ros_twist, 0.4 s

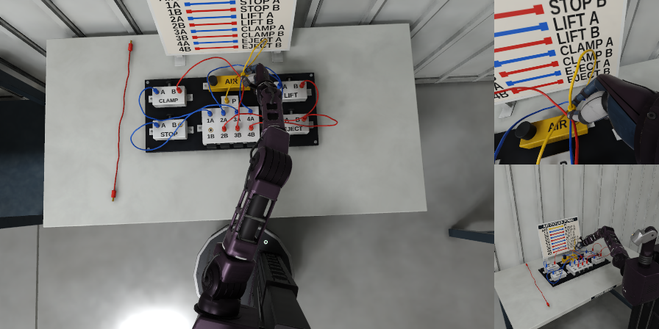R 147 -786 968, 69 -9 -72, -27 -95 -14, 3, tips 10 27 105, 14 47 107, 6 38 52, -9 36 47, -18 35 43. Base. Camera 45 -369 2113, 3 -10 -99, -98 -20 -1

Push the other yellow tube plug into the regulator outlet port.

twist: {linear: {x: 0.000, y: 0.000, z: 0.000}, angular: {x: 0.00, y: 0.00, z: 0.00}}
gripper: {position: 0.000}
thumb: {thumb_x: 0.000, thumb_y: 0.000, thumb_z: 0.000}
index: {index_x: 0.000, index_y: 0.000, index_z: 0.000}
middle: {middle_x: 0.000, middle_y: 0.000, middle_z: 0.000}
ring: {ring_x: 0.000, ring_y: 0.000, ring_z: 0.000}
little: {little_x: 0.000, little_y: 0.000, little_z: 0.000}
cmd_vel: {linear: {x: 0.000, y: 0.000}, angular: {z: 0.000}}
